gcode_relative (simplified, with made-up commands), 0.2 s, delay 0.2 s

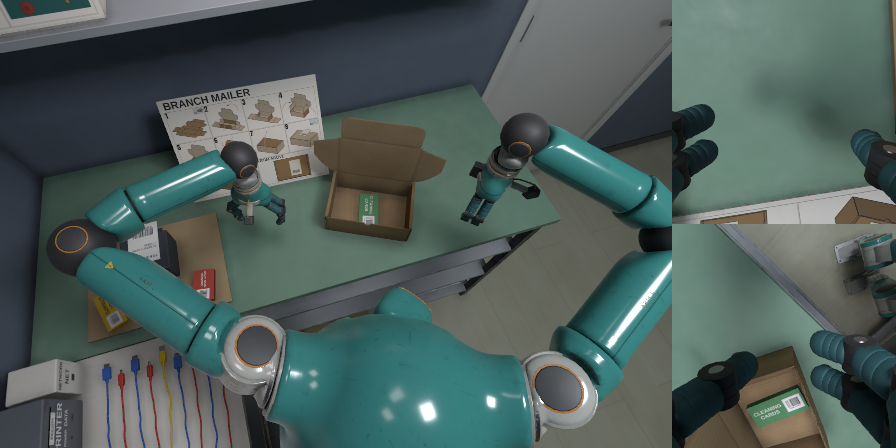R 391 -168 265, -1 0 -100, -94 34 0, 31, tips 0 -24 145, 12 23 147, -12 24 147. L 374 329 149, 1 0 -100, -11 99 0, 81, tips 0 49 145, 12 -49 147, -12 -48 147. Base. Camera -42 102 959, 46 4 -89, 11 -99 1

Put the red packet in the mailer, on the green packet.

T1 G91 G1 X0.0 Y0.0 Z0.0 A0.0 B0.0 C0.0 S30.5
T2 G91 G1 X-39.1 Y34.6 Z-2.6 A0.1 B-0.1 C1.4 S81.2
